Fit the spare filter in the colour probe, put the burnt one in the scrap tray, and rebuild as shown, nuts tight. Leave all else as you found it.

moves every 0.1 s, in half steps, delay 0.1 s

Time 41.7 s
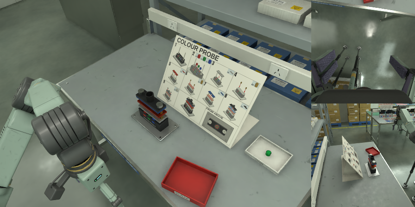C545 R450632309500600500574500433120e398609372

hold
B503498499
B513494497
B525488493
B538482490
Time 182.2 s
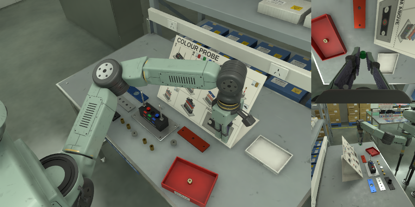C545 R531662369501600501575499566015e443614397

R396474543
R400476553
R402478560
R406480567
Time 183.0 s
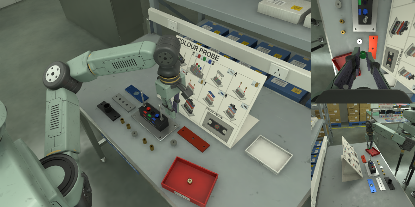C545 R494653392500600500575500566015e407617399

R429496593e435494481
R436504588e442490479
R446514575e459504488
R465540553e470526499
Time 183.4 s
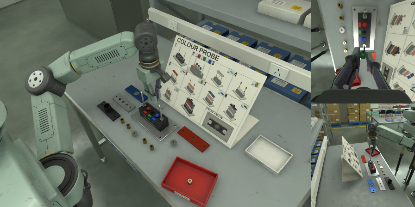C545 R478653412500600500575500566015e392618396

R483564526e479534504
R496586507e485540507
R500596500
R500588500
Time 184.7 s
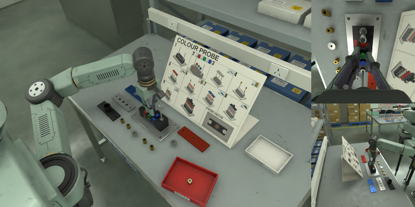C545 R475680417500600500575500566015e387632398

R500508500
R500504500
hold
hold
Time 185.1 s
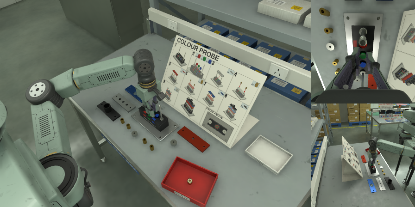C545 R475681417500600500575500566015e387632398

R500500500500502500514
hold
hold
hold
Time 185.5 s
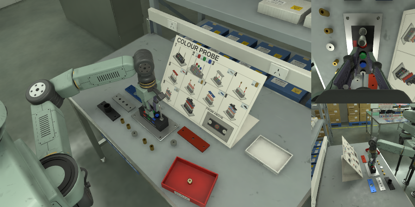C545 R475681417500600500576500565029e387632398

hold
hold
R494482506
R485466513500500500527
R461468534
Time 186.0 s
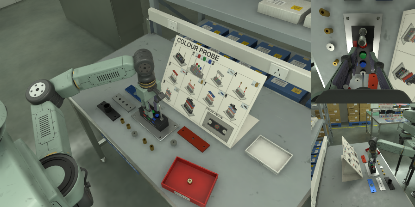C545 R474679418500600500576500565029e387631398

R440486553
R423502567
R421512569500498500500
R423520567
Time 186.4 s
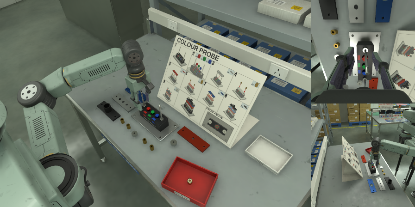C545 R461677429500600500576500565053e378632394

R424524569
R423528567
R428526564
R441524551
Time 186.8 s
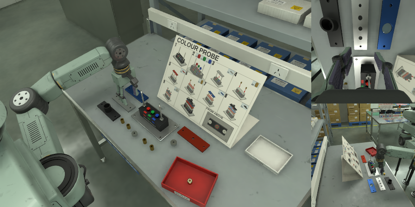C545 R445682443500600500575500566056e372636391

R458518537
R479510519
R493502507
hold
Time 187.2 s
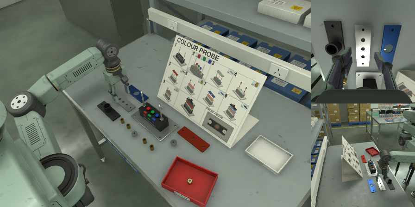C545 R438685450500600500575500566056e371637390

hold
R500524500
R500548500
R500556500
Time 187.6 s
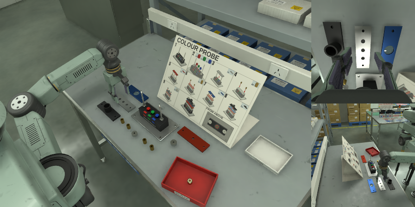C545 R438689450500600500575500566056e371640390

R500542500
R500524500
hold
hold
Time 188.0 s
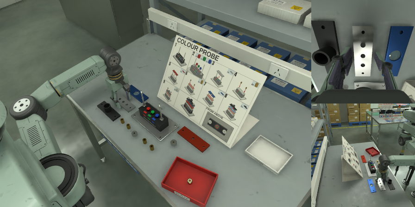C545 R438695450500600500575500566056e370642390

hold
R500500500500500500483
hold
hold
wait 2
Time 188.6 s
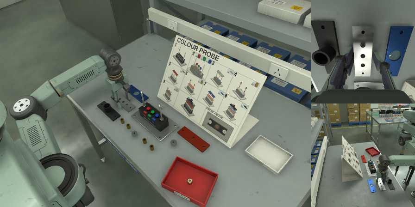C545 R438695450500600500575500566044e370642390

hold
R500500500500500500494
hold
R500482500
